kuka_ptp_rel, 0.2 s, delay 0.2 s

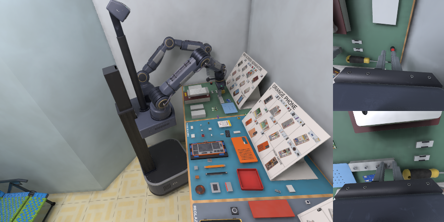R joints -4 57 8 74 -33 56 53, 576 -121 29, 1 0 -100, 41 91 1, 19. L joints -12 57 1 56 -21 72 -5, 620 104 122, 0 0 -100, 42 91 0, 14. Torso joints 497. Base. Camera -142 -1081 766, 21 79 -57, 91 -37 -19

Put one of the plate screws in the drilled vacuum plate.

R: GRIP(0.5)
